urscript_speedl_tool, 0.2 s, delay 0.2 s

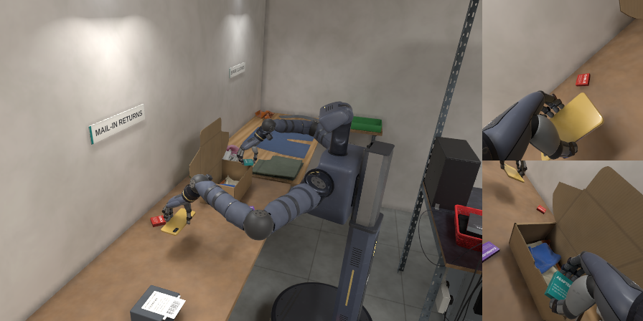R 56 766 1696, -2 100 0, -98 -1 -18, 45, tips 15 13 124, 20 73 126, 4 73 125, -12 72 121, -28 69 109. L -229 806 1202, -2 100 1, 91 2 -41, 69, tips 15 -6 125, 21 -90 126, 4 -90 126, -13 -85 122, -26 -83 111. Base. Camera 1742, 1 41 91, 100 -3 0

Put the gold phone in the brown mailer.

speedl(in_tool([-0.074, 0.127, 0.034, -0.02, 0.01, 0.03]), a=5) # right
rq_move(175) # right
set_thumb([0.000, 0.000, 0.000]) # right
set_index([0.000, 0.000, 0.000]) # right
set_middle([0.000, 0.000, 0.000]) # right
set_ring([0.000, 0.000, 0.000]) # right
set_little([0.000, 0.000, 0.000]) # right
speedl(in_tool([0.132, 0.008, -0.042, 0.00, 0.00, 0.00]), a=5) # left
rq_move(110) # left
set_thumb([0.000, 0.000, 0.000]) # left
set_index([0.000, 0.000, 0.000]) # left
set_middle([0.000, 0.000, 0.000]) # left
set_ring([0.000, 0.000, 0.000]) # left
set_little([0.000, 0.000, 0.000]) # left
set_base([0.000, 0.000, 0.00])
